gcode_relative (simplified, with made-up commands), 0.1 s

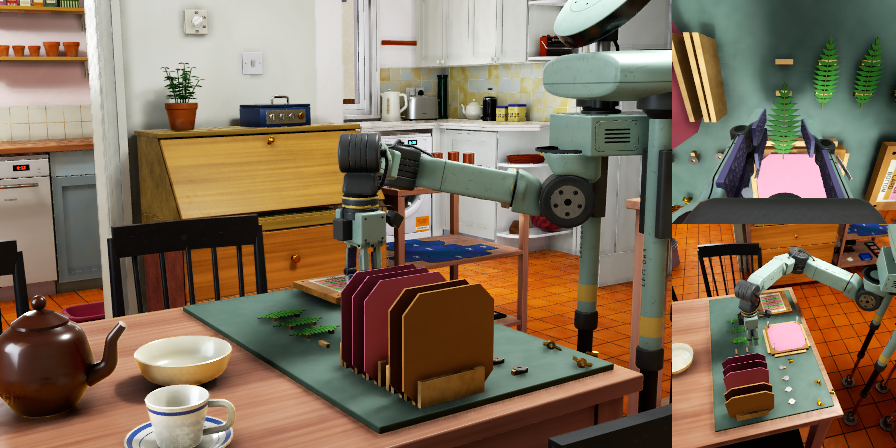R 707 236 844, 1 0 -100, 39 -92 0, 42. Base. Camera 946 1600 1199, -14 -98 -16, -99 15 -2

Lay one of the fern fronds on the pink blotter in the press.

G91 G1 X-22.1 Y-9.2 Z3.5 A0.0 B0.0 C0.0 S41.2
